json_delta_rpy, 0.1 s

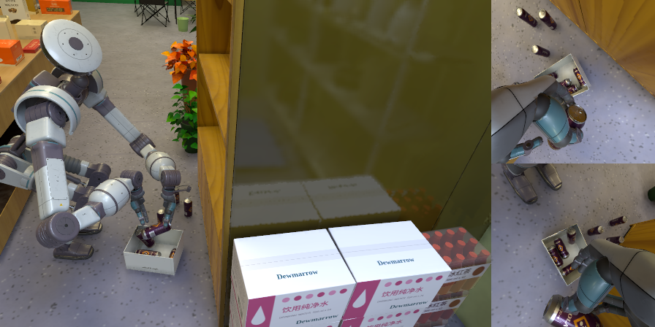R 468 -231 395, 32 -57 -76, -13 77 -63, 73, tips 21 12 153, 30 105 155, 6 105 155. L 591 -270 404, -17 -74 -65, 7 -67 74, 50, tips 21 -22 153, 30 -92 155, 6 -94 155. Base. Camera 804 -1531 1657, 11 82 -56, 99 -8 7

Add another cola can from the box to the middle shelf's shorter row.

{"right": {"position": {"x": 0.0, "y": 2.5, "z": -4.4}, "rotation": {"roll": 1.1, "pitch": 1.2, "yaw": -1.0}}, "left": {"position": {"x": 11.8, "y": -0.5, "z": 20.1}, "rotation": {"roll": -0.2, "pitch": -1.1, "yaw": -0.6}, "grip": 0.30}}
